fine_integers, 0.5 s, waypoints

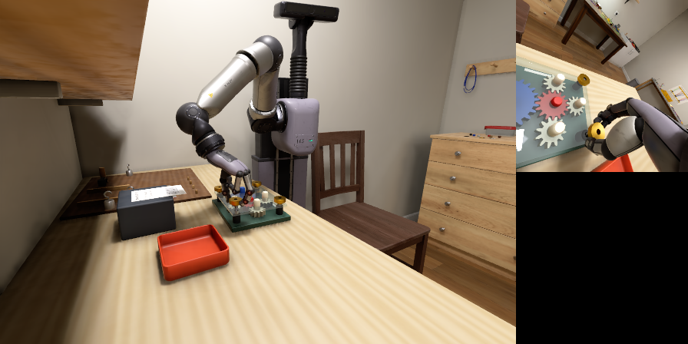R 453 -360 849, 0 0 -100, 69 73 0, 23, tips 13 21 104, 19 55 105, 5 57 105, -8 36 46. Base. Camera 945 -478 1043, -92 32 -25, 33 95 0
45295,-36009,84938,11573,29173,-30,2265,1268,2068,10418,1938,5485,10541,512,5701,10510,-819,3616,4640,0,0,0

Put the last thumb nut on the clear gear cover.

44940,-35778,84369,11569,29178,-33,758,1370,3674,10007,1840,4735,10326,499,4910,10239,-816,3578,4671,-1,1,0
